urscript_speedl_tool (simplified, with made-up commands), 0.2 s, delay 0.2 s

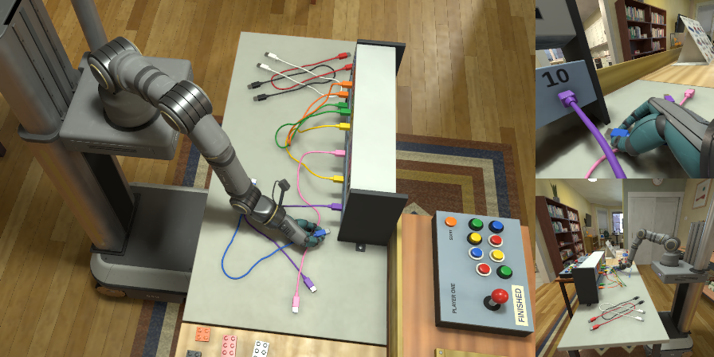R 137 1251 593, 77 58 26, 33 0 -95, 3, tips 13 28 104, 13 51 105, 6 37 59. Base. Camera 1262, 0 86 52, 100 0 0

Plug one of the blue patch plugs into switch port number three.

speedl(in_tool([0.018, -0.025, -0.076, 0.00, 0.00, 0.00]), a=5)
rq_move(255)
set_thumb([0.000, 0.000, 0.000])
set_index([0.000, 0.000, 0.000])
set_middle([0.000, 0.001, -0.012])
set_base([0.000, 0.000, 0.00])
